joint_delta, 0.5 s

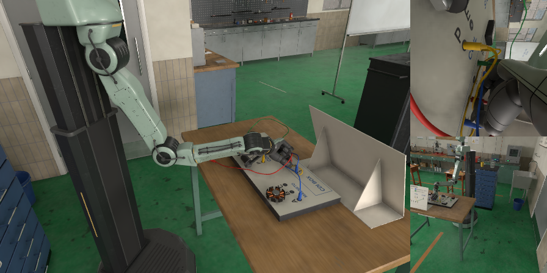R joints -20 17 87 39 -56 -110, 677 331 50, 76 19 -62, -24 97 0, 0, tips 21 43 129, 24 67 132, 8 53 79, -13 50 70. Torso joints 680. Base. Camera 758 -650 700, -40 78 -48, 90 43 -5

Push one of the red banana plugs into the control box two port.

R505534502473426561504t501497499i499507498m499499510r500498510 B500500500
